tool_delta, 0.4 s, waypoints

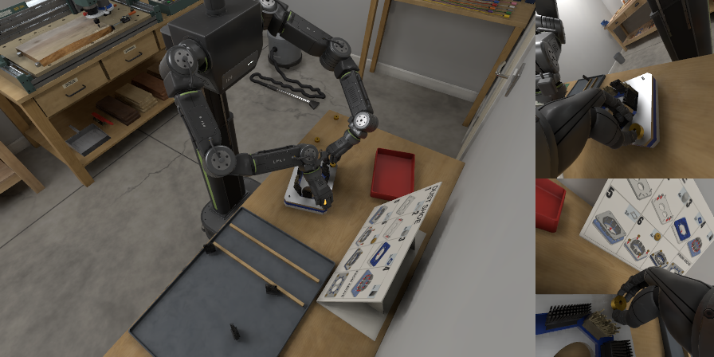R 151 970 672, 0 100 0, 55 0 -83, 21, tips 12 23 104, 20 56 106, 5 56 105, -9 33 55, -18 33 50. L 207 953 855, -4 100 -3, 95 4 31, 20, tips 12 -24 104, 20 -52 106, 6 -59 102, -8 -34 56, -18 -33 50. Base. Camera 1873, -4 78 63, 100 5 0

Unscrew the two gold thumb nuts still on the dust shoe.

R501503502500500502484t501506499i499496500m500497500r500500500l500500499 L497502502500500502506t500503500i500493500m499502504r500500500l500500500 B500500500
